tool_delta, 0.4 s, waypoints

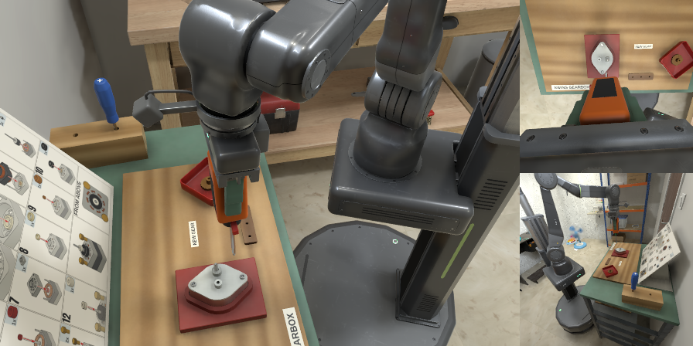R -42 450 387, -5 100 -1, -26 -1 97, 42. Base. Camera 1564, 0 73 68, 100 0 0

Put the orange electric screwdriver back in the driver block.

R585634503500500502490 B500500500
